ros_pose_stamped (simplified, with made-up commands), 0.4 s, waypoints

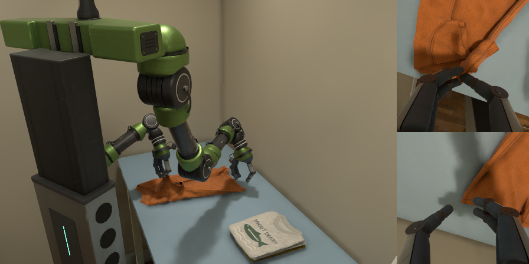R 575 -220 882, 0 0 -100, 13 99 0, 36, tips 0 -27 145, 12 26 147, -12 26 147. L 360 59 919, -1 0 -100, -28 -96 1, 0, tips 0 5 141, 12 -8 145, -12 -7 144. Base. Camera -645 -836 1693, 75 52 -39, 56 -83 -3
right_pose: {position: {x: 0.5754, y: -0.2202, z: 0.8817}, orientation: {x: -0.064, y: -0.998, z: 0.001, w: 0.002}}
right_gripper: {position: 0.0361}
right_thumb: {thumb_x: 0.0000, thumb_y: -0.0270, thumb_z: 0.1450}
right_index: {index_x: 0.0115, index_y: 0.0264, index_z: 0.1470}
right_middle: {middle_x: -0.0115, middle_y: 0.0261, middle_z: 0.1467}
left_pose: {position: {x: 0.3598, y: 0.0594, z: 0.9189}, orientation: {x: 0.990, y: -0.140, z: -0.002, w: 0.003}}
left_gripper: {position: 0.0000}
left_thumb: {thumb_x: 0.0000, thumb_y: 0.0050, thumb_z: 0.1408}
left_index: {index_x: 0.0115, index_y: -0.0076, index_z: 0.1447}
left_middle: {middle_x: -0.0115, middle_y: -0.0071, middle_z: 0.1444}
base: {forward: 0.0000, left: 0.0000, turn_left: 0.000}

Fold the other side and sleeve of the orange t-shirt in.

right_pose: {position: {x: 0.5753, y: -0.2205, z: 0.8817}, orientation: {x: -0.064, y: -0.998, z: 0.001, w: 0.002}}
right_gripper: {position: 0.0366}
right_thumb: {thumb_x: 0.0000, thumb_y: -0.0275, thumb_z: 0.1448}
right_index: {index_x: 0.0115, index_y: 0.0264, index_z: 0.1471}
right_middle: {middle_x: -0.0115, middle_y: 0.0260, middle_z: 0.1473}
left_pose: {position: {x: 0.3625, y: 0.0628, z: 0.9143}, orientation: {x: 0.991, y: -0.137, z: -0.001, w: -0.001}}
left_thumb: {thumb_x: 0.0000, thumb_y: -0.0115, thumb_z: 0.1315}
left_index: {index_x: 0.0115, index_y: 0.0082, index_z: 0.1372}
left_middle: {middle_x: -0.0115, middle_y: 0.0083, middle_z: 0.1368}
